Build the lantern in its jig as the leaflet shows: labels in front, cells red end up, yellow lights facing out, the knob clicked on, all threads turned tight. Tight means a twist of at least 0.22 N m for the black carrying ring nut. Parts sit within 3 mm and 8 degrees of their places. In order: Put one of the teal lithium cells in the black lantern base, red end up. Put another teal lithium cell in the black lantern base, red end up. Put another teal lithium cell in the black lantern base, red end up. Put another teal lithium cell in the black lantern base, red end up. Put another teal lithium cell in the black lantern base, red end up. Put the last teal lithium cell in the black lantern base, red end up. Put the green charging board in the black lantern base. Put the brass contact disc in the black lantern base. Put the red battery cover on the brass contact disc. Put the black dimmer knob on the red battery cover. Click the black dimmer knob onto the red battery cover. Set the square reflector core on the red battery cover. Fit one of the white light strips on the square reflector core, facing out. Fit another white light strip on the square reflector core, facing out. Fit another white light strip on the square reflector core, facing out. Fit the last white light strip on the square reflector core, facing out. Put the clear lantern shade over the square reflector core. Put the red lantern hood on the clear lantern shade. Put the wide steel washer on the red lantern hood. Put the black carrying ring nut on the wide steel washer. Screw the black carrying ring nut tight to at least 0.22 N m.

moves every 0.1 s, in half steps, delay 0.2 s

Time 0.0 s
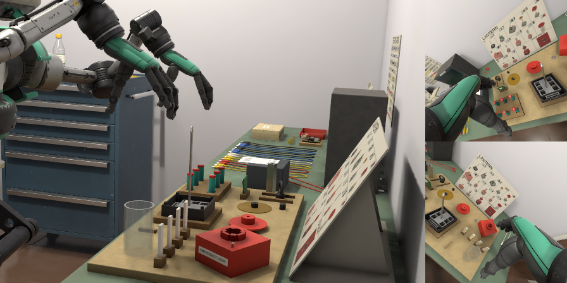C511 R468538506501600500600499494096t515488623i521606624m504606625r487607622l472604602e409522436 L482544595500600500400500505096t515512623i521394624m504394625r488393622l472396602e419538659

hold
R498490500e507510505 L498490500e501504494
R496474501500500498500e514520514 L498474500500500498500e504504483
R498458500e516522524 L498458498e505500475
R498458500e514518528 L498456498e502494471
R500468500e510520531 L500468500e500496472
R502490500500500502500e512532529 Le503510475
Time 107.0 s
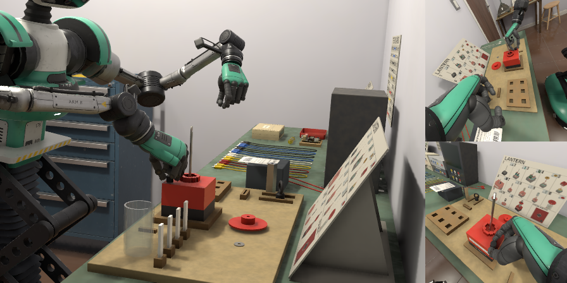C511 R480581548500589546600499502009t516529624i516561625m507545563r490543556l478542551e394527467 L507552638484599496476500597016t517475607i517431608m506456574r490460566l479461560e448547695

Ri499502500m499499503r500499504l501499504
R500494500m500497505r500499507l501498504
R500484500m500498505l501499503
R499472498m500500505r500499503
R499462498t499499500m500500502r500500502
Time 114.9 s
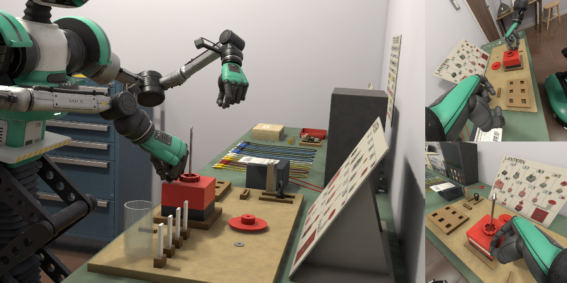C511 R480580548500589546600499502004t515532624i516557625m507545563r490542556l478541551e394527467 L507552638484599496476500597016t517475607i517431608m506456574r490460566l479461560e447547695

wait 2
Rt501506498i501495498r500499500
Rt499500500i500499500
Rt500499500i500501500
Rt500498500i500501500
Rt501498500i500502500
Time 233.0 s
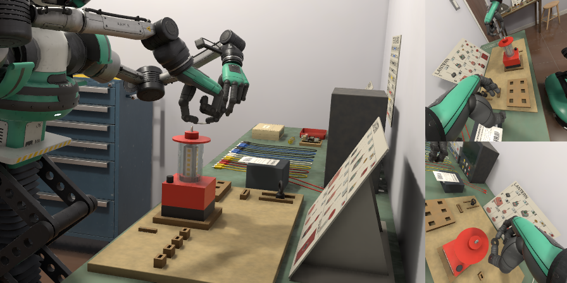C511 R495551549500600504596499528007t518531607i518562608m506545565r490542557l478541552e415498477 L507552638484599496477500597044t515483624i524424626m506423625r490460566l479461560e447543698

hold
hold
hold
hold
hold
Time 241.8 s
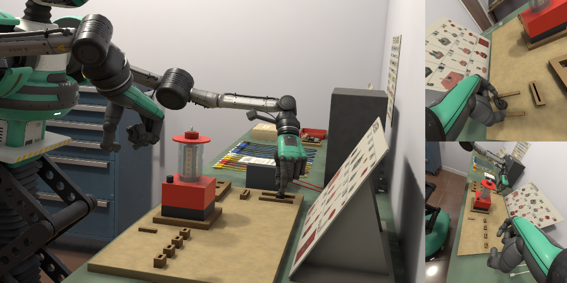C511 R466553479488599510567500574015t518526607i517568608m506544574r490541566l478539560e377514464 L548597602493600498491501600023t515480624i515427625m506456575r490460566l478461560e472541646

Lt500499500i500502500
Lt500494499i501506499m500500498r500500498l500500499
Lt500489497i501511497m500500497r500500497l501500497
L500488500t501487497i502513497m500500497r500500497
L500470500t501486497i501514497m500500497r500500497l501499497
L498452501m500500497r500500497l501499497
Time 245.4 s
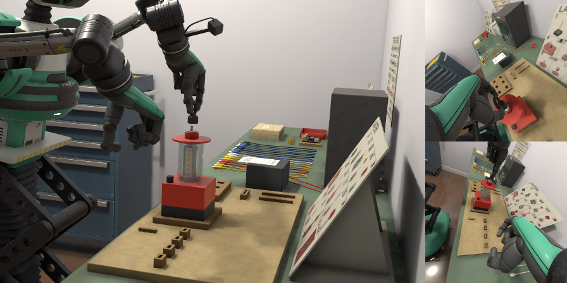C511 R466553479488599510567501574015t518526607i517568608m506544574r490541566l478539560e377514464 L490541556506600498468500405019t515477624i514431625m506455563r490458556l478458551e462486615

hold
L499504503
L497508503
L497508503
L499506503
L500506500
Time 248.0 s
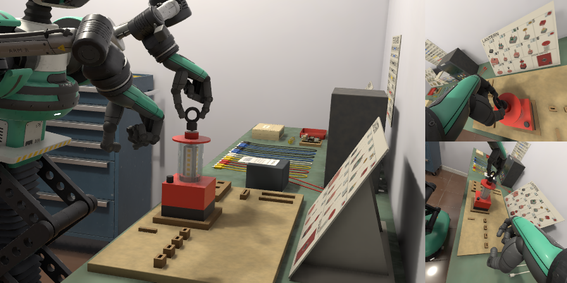C511 R466553479488599510567500574015t518526607i517568608m506544574r490541566l478539560e377515464 L490544556502600494403501478019t516477624i514431625m506455563r490457556l478458551e468484637

hold
Rt500499501i500501502
Rt500494508i498508510
Rt500481516i497522516 Lt498488497i503514496
Rt499470515i498530513
Rt498470507i500523505
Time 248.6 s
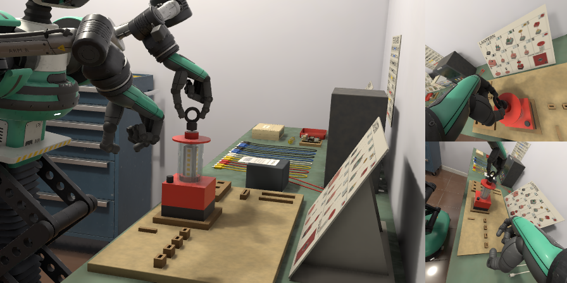C511 R466553479488599510567500574022t518522612i516574616m506544574r490541566l478539560e377515464 L489544556502600494402501480019t516477624i514431626m506455563r490457556l478458551e468484639

Rt498482501i501514499
Rt499492498
Rt499497499
hold
R501484502t499509501i500495501 Lt500494499i501507499
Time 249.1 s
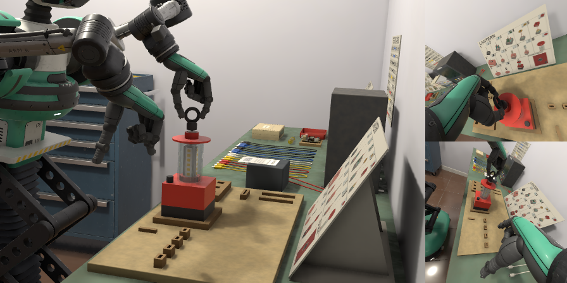C511 R466553479488599510567500574071t516488623i515604624m506544574r490541566l478539560e377515464 L489544556502600494402501480019t514477624i516431625m506455563r490457556l478458551e468484639

R502460506t500515501i500489501 Lt501500500i500501500
R509444527497496499500t500514501i500488500 L500498500t500501500i500499500
R518446562496490499500 Lt500502500i500499500
R527454590493484498500i500492500 L501488502498502501500t499502500i500499500
R531458603491482499500t500502498i500488500 L500468506496504499500t499503500i500498500
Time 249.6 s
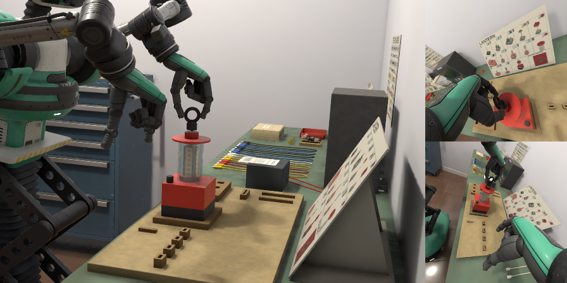C511 R467545482488599509566501575049t515503627i515591626m506544574r490541566l478539560e378513464 L489544556502600494402501480021t515478624i516429626m506455563r490457556l478458551e468484639

R532462605491482499500t500508500i500488500 L503466516489508497500t500508500i500491500m500501504r500502503l500501503
R533466607491482499500t500512500i500489500e561470512 L505488528479512494500t501512500i500487500m500500506r500503504e500498571
R533472609492482496500t500511500i500488500e562466516 L507516535471518495500m500500506r500502507l501502506
R534476611492482496500t500510500i500488500 L509528539467520494500m500500506l501501503
R534482611492482496500t500509500i500488500 L509536539467520496500m500501505r500500504l500500503
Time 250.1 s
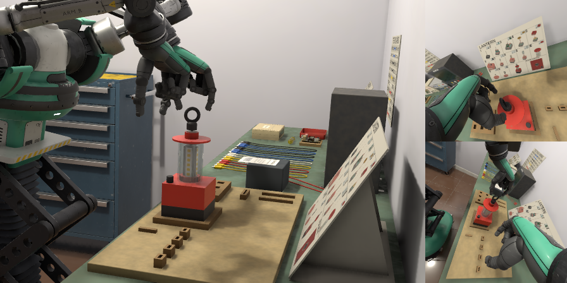C511 R475536507489599500553506584031t515513625i515575626m506544574r490541566l478539560e391508466 L490540559504599484401502487037t515488624i516418626m506456568r490459559l478459553e468483647

R534488611492482496500t500510500i500494500 L506542538467520496500m500501504r500500502l500500502
R533494609494482496500t500511500i500496500e573472537 L505548536467520496500r500500502
R533500609494482496500t500501499i500497499 L505554536468520498500r500500502
R533502609492482494500t500504499i501493498m500500498r500500499l501500499 L508564537468520500500l500500501
R533504609492482494500t500504500i500499500m499500500r500499500l501500500 L510572537466520500500e467576586
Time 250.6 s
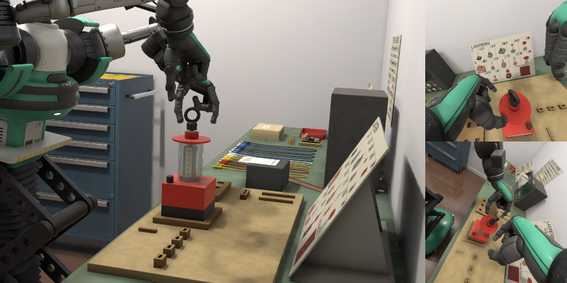C511 R484533535492599492539510591010t515528625i515562626m506544574r490541566l478539560e409501473 L493550567503590456400505503041t515492624i516415626m506457574r490460565l478460558e467495672

R527514590494486496500t500503501i500502501m500500501e558486549 L510578537465520501500e460576578
R517532558497492497500t500503501r500500501e535498529 L510580537466520500500l501501501e457574569
R506532525t500502500e514504510 L509572533471518501500e460564553
L505558523477514501500
R499504498 L503536516485508501500
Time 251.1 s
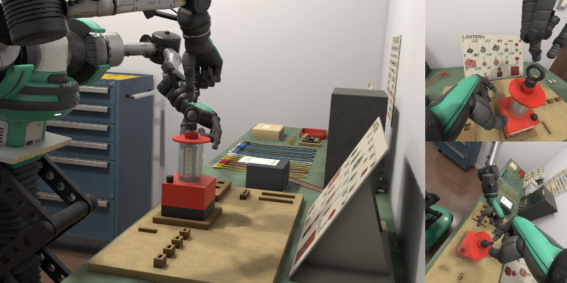C511 R491537556497599485529515595006t515531625i516561626m506543574r490540566l479539560e425497485 L495568576494574433402509519041t515492624i516415626m506457574r490460566l479461559e459513692

L502516508494504500500
hold
R499500498500498500500
hold
hold
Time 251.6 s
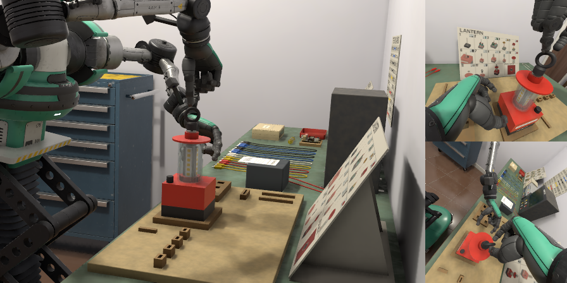C511 R491538556497599486529514595005t515532624i516561626m506544574r490540566l479539560e426498485 L496574578490568428403510524041t515492624i516415626m506457574r490460566l479461560e455520697

L496504480
L490510461
L483518442
L483518436e538524448
L485516440e536520448
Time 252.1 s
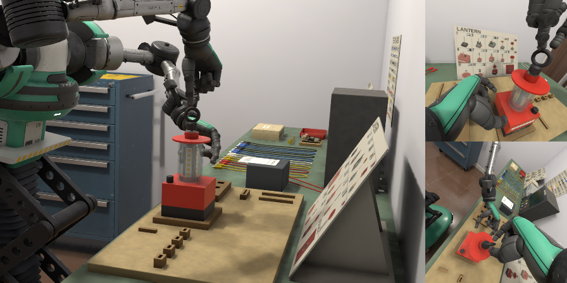C511 R491538556497599486528514595005t515532624i516561626m506544574r490540566l479539560e426498485 L495575573490568428403510523041t515492624i516415626m506457574r490460566l479461560e457522694

L488514449e528518455
L489518466e517520469
L495518478e510518478
L497522490
L497524497i499500500
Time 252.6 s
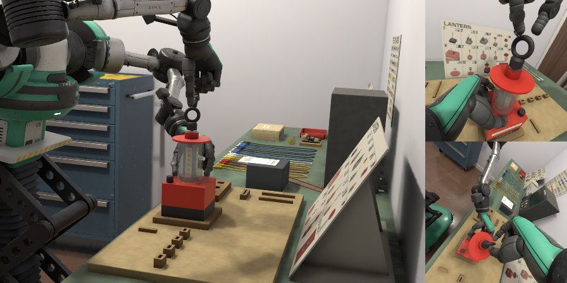C511 R491538556497599486528514595005t515532624i516561626m506544574r490540566l479539560e426497485 L492580561490568428403510523041t516492624i516415626m506457574r490460566l479461560e465527683

Lt494500501
L500518500t492501501
Lt488502501
Lt486502500
Lt484502499
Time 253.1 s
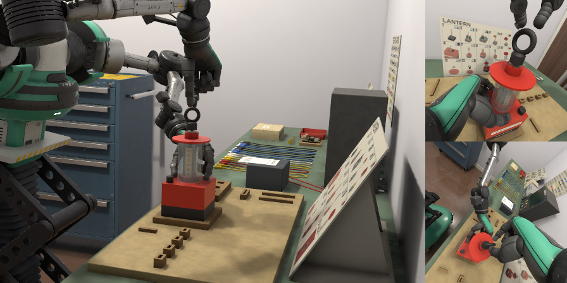C511 R490538556497599486528515595005t515532624i516561626m506544574r490540566l479539560e426498485 L492581560489567427403510523040t524490625i515415626m506457574r490460566l479461560e465529682

Lt487501500i500501500
R502510499 Lt491495500i501507500m500500499r500500498l500500499
R502530499500498500500 Lt492489499i501512499m500500497r500500497l500500497
R501540497500522500500 Lt492491499i501509499l501500497
R503532497500566500500 Li500506499m500500497r500500497
R503516497499602498500e467460488 Lt491498500i499502500m500500497r500500497l501499498
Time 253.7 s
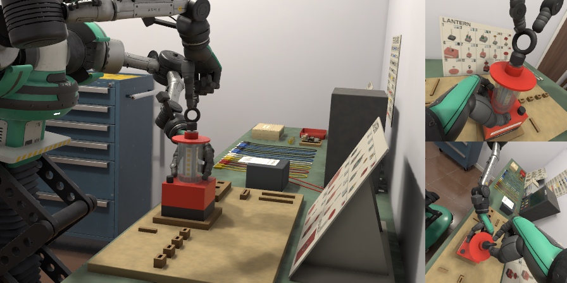C511 R490541556497599486528515595005t515532624i516561626m506544574r490540566l479539560e426499485 L491581560489567427403509524037t524489625i516419626m506457573r490460565l479461558e465529682

R503504497501616497500 Lt491500500i499500500r500499498l500499499
R503500497502618499500 Lm500500501r500499500
R503500497500620500500 Lr500500502l500500502
R503500497498620501500t502500500e512442542
R503500497497620499500 Lm500500502r500500502l500501502
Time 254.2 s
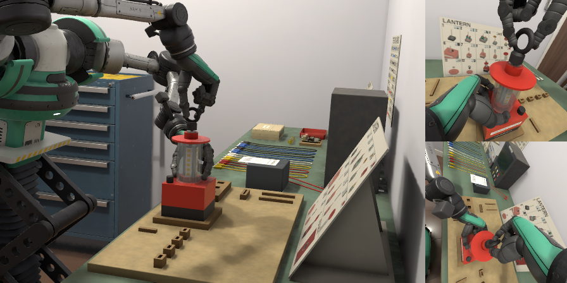C511 R490545556488599493587514548006t514532624i516562626m506544575r490540566l479539560e420491483 L491581560489567427403510523034t524487624i516419625m506457569r490459561l479460555e465530682

R501502496497620499500i499499499e529448564
R501502496497620499500t503501500
R501500496498620501500e537466576
R499500496498620501500
R499500498498608501500
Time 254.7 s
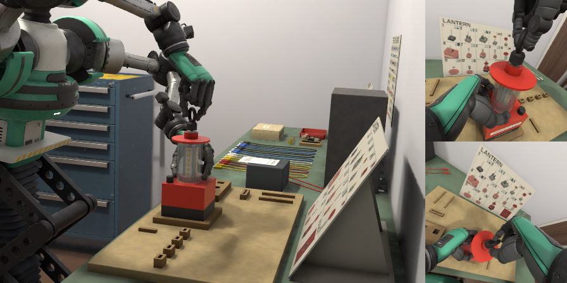C511 R490545556489599507586513450006t514532624i515561625m506544575r490540566l479539560e425479496 L492581560489567427403510523034t524487624i516419625m506457572r490459564l479461558e465529682

R499500498498588501500i499500500e528494554
R499496498500540500500
R502486499501474502500
R504478499501420502500t501502499i499500500
R504472501500388500500e460504435
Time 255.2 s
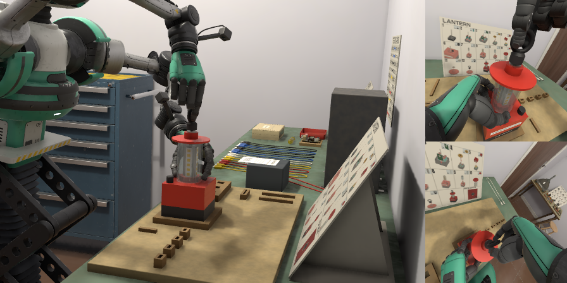C511 R490545556498599513525514404006t515532625i515561625m506544575r490540566l479539560e432476510 L492581560489567427403510523034t524487624i516419625m506457572r490459564l479461558e465530682

R503474501500376500500t499500500i500501500e453510427
R503478501500372500500e454524424
R503486503501372502500e463542426
R503494503503372501500e473552435
R501498502502374499500
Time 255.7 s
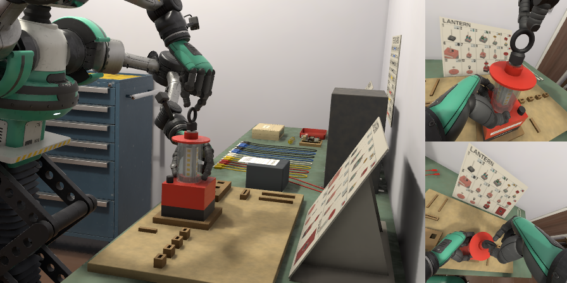C511 R490539556488599505590513460005t516533624i515561625m506544575r490540566l479539560e423478495 L491581560489567427403510523034t524487624i516419625m506457572r490459564l479461558e465530682

R500500500502376499500
R500502500502378499500e507556477
R501504502503378501500
R501502502503376501500
R501502502503374503500e545542523
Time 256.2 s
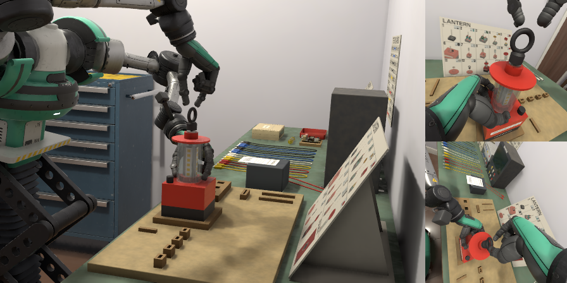C511 R490538556490599490578514560005t515532624i516562625m506544575r490540566l479539560e420492483 L491581560489567427403510523034t524487624i516419625m506457572r490459564l479461558e465529682

R498502501503372503500
R498502501501372502500
R498510501501390502500e550520551
R500526500501432502500
R500538500501492502500
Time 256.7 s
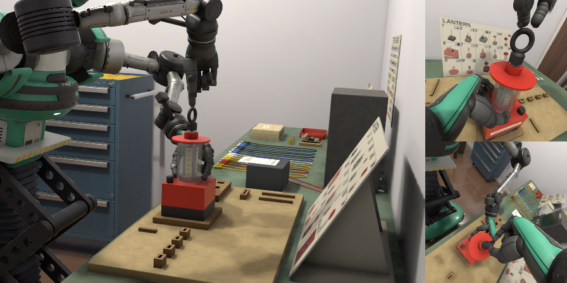C511 R490538556504599485484515598005t515532624i516562625m506544575r490540566l479539560e432502490 L491581560489567427403510523034t524487624i516419625m506457572r490459564l479461558e465529682

R504536499498558501500
R503522497498604501500e452490448
R503508497500626500500e440474446
R504502499502628499500i500499500e443464455
R504500499501626497500
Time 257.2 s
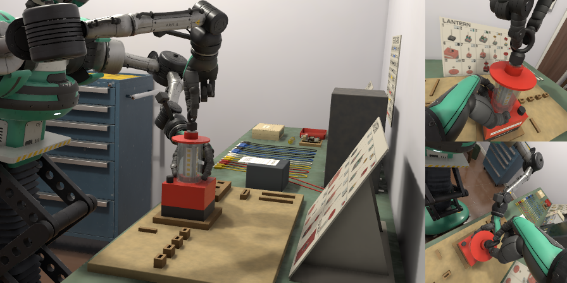C511 R491545556502599484490516598006t514532624i516562625m506544575r490540566l479539560e431504489 L492581560489567427403510523034t524487624i516420625m506457572r490459564l479461558e465530682

R504500499501624497500t502501500
R504500499502624499500e475448502
R503500497502624499500t503501500
R503500497499626498500
R503500497497628499500i499499500e521442552
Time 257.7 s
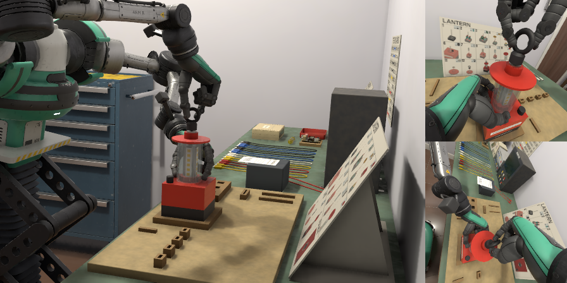C511 R491545556489599491582514556006t514532624i516562625m506544575r490540566l479539560e421494483 L491581560489567427403510523034t524487624i516419625m506457572r490459564l479461558e465529682

R501500497497630499500
R501500496499630498500e537452574
R501502496499630498500
R499500496498628501500e543476581
R499500498498618501500t502501500
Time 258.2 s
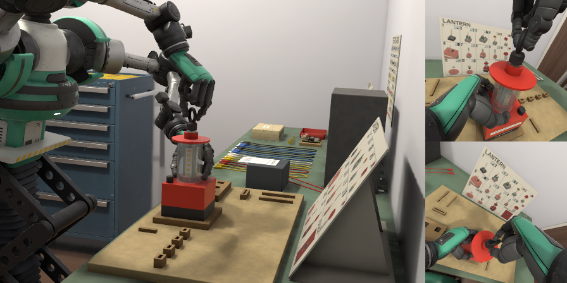C511 R490545556488599507588514454006t515532624i515562626m506544575r490540566l479539560e425481494 L491581560489567427403510523034t524487624i516419625m506457572r490459564l479461558e465529682

R499500498498600501500
R499500498498560501500
R499500498498524501500
hold
hold
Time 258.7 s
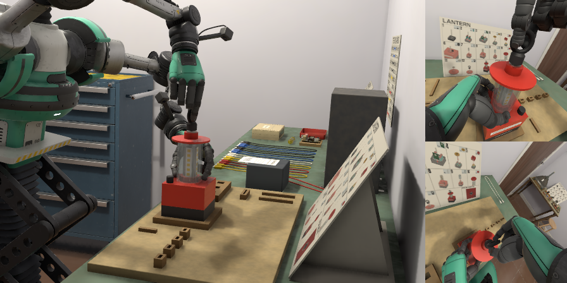C511 R490545556498599514520514403006t515532625i515561626m506544575r490540566l479539560e434479509 L491581560489567427403510523034t524487624i516419625m506457572r490459564l479461558e465530682

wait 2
R502502499t501502499
hold
R503502497
Rt500501500
hold
R502500499
R502498499500494500500
R502492499500462500500e484490482
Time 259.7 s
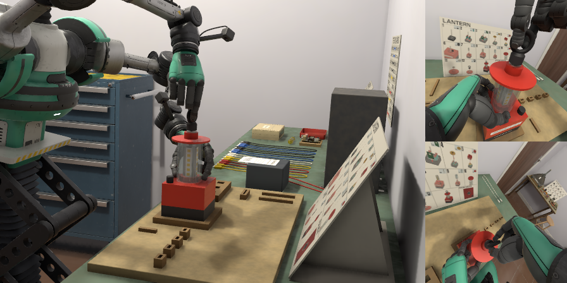C511 R490545556499599513518513403005t515532624i515561625m506544575r490540566l479539560e434479510 L491581560489567427403510523034t524487624i516419625m506457572r490459564l479461558e465530682

R504484499503426501500e471490461
R504476499503396501500i500501500e459496440
R504474501500382500500t500499500e456508428
R504476501500374500500e454520424
R503482503500372500500e460534427
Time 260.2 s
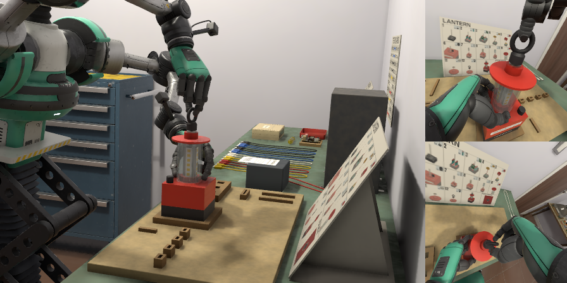C511 R491542556491599511566514426004t516533624i515561625m506544575r490540566l479539560e429478503 L491581560489567427403510523034t524487624i516419625m506457572r490459564l479461558e465530682

R503490503502372499500e465548429
R501496502502372499500e475554443
R501500502502374499500
R501500502502378499500
R501500502503378501500e515552487
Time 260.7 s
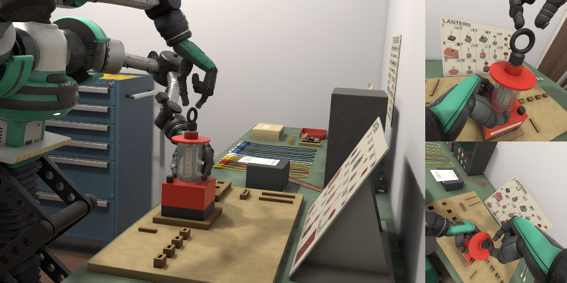C511 R490538556487599495596514525006t515532624i516561625m506544575r490540566l479539560e421486486 L491581560489567427403510523034t524487624i516419625m506457572r490459564l479461558e465530682

R501502502503378501500
R501502502503376501500
R498504501501374502500e550540532 L500514500
R497502499501372502500
R499502498501376502500e556514557
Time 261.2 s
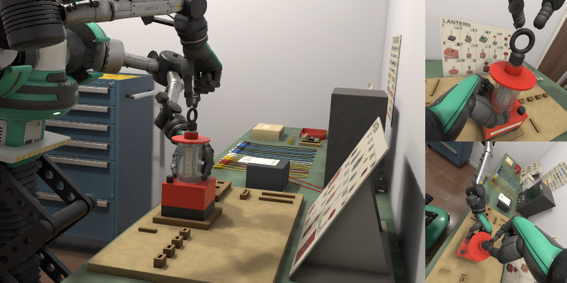C511 R490539556498599486526515595006t515532624i516561625m506544575r490540566l479539560e425499484 L491581560489567427403510523034t524487624i516419625m506457572r490459564l479461558e465529682

R500518500501414502500
R500536500501464502500
R502540499498534501500
R503526497498590501500
R505512496500620500500e444482445
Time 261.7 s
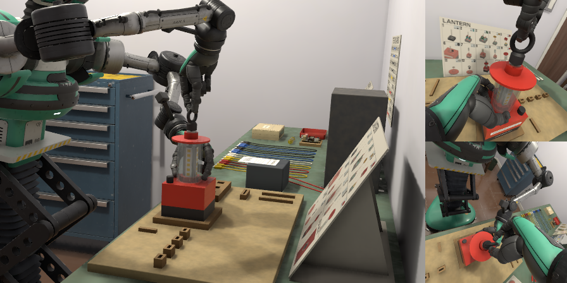C511 R490543556507599487459515590006t515532624i516561625m506544575r490540566l479539560e435504493 L491581560489567427403510523034t524487624i516419625m506457572r490459564l479461558e465529682

R504504499502628499500e442470451
R504500499501628497500
R504500499501626497500t501501500e458454480
R503500497502624499500i500499500
R503500497500622500500
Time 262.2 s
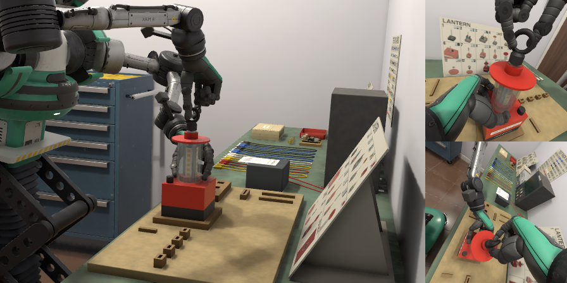C511 R491545556493599487555514582006t514531624i516562625m506544575r490540566l479539560e424501483 L491581560489567427403510523034t524487624i516419625m506457572r490459564l479461558e465529682

R503500497500624500500t502502500e503444528
R503500497497628499500
R503500495497630499500
R503502495497630499500i499499500e537454568
R501500496499630498500
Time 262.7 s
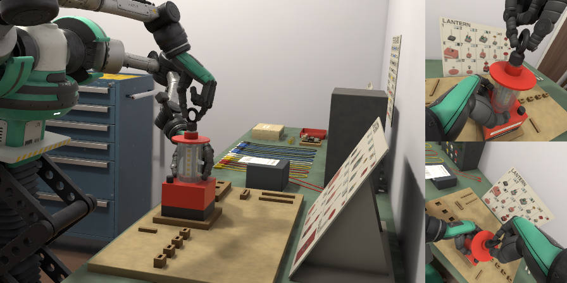C511 R490545556486599501599514492006t514532624i516562626m506544575r490540566l479539560e422488486 L491581560489567427403510523034t524487624i516419625m506457572r490459564l479461558e465529682

R501500496497630499500t502502500e542470579
R499500496498620501500
R499500496498606501500e534488565
R501494496498548501500
R504484499498474501500i500500499
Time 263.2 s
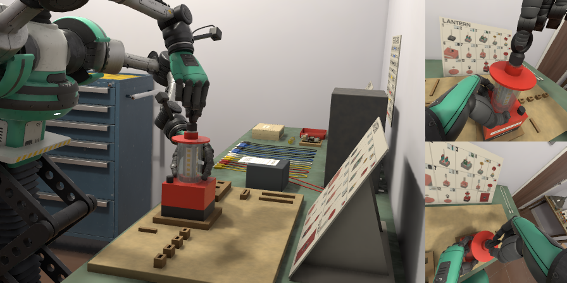C511 R490545556495599514541514410005t515532625i515561626m506544575r490540566l479539560e431480503 L491581560489567427403510523034t524487624i516419625m506457572r490459564l479461558e465530682

R504476499500414500500
R504472501500386500500t502501499e458504436
R503476501500376500500e454514429
R503480503500372500500t499499500i500501501e456526428
R503488503501372502500e463542432
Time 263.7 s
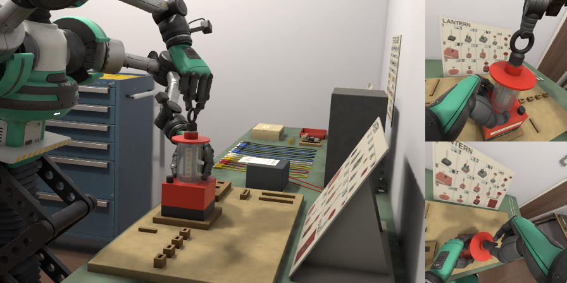C511 R491541556490599509575513436003t517534624i516561625m506544575r490540566l479539560e429480500 L491581560489567427403510523034t524487624i516419625m506457572r490459564l479461558e465529682

R503494501500372500500e470550440
R501500502502372499500
R501500502502372499500
R501502502503372501500e512552486
R501502502503372501500
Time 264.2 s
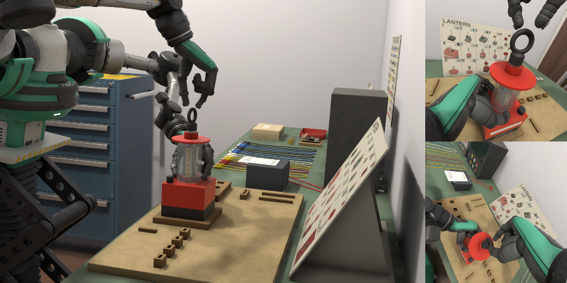C511 R491538556487599494595514528005t515533624i516562626m506544575r490540566l479539560e421489485 L491581560489567427403510523034t524487624i516419625m506457572r490459564l479461558e465530682

R498502501503372501500
R498504501503372501500e550538532
R498502501501372502500
R500500500501372502500
R498514501501404502500e545518547
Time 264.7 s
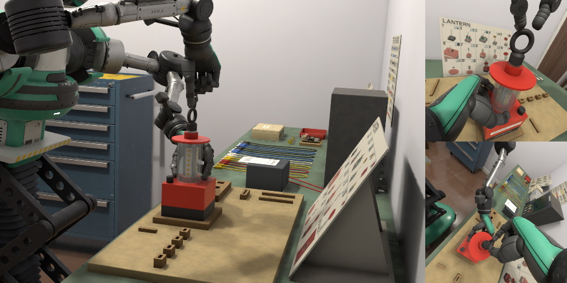C511 R490539556501599485508515599005t515533624i516562626m506544575r490540566l479539560e427501485 L491581560489567427403510523034t524487624i516419625m506457572r490459564l479461558e465529682

R500534500501452502500e522516522
R501540497499520503500e489510485
R503530497498580501500e463498457
R504516499500618500500e446488444
R504506499500628500500e444478449
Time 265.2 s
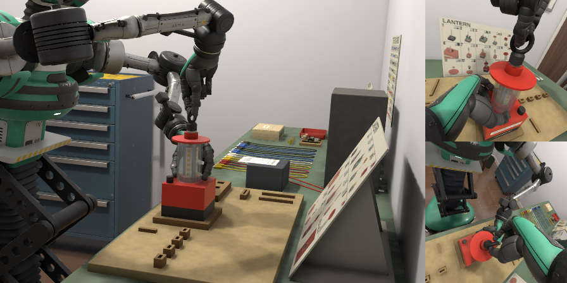C511 R491545556506599486469515594005t515532624i516562626m506544575r490540566l479539560e435506493 L491581560489567427403510523034t524487624i516419625m506457572r490459564l479461558e465530682

R504502499502628499500
R504500499501626497500e457458476
R504500499501624497500
R503500497500624500500
R503500497500624500500t502501500i499499499e499446521
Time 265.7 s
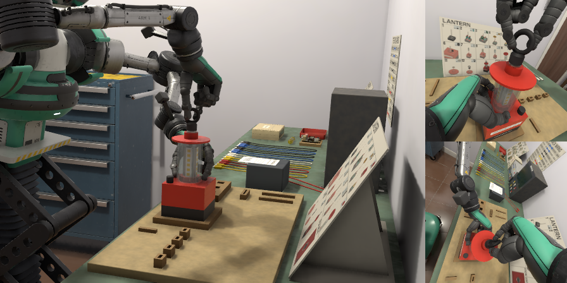C511 R491546556491599488567514573006t514532625i516562626m506544575r490540566l479539560e423500482 L491581560489567427403510523034t524487624i516419625m506457572r490459564l479461558e465529682

R503500497499626498500
R503500497499628498500
R503500495499630498500t502501500e535452564
R501500496497630499500
R501500496497630499500
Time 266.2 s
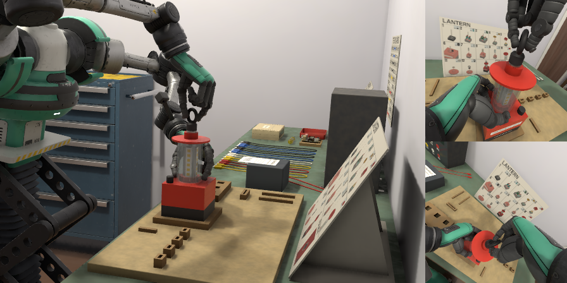C511 R491546556487599504596514477006t514532625i515562625m506544575r490540566l479539560e424488488 L491581560489567427403510523034t524487624i516419625m506457572r490459564l479461558e465529682

R499500496498624501500t502501499e543482574
R499500496498614501500
R499500498498586501500
R500500500498544501500t501502500i500499500
Rt501508498i501493498m500500498r500500499l500500499
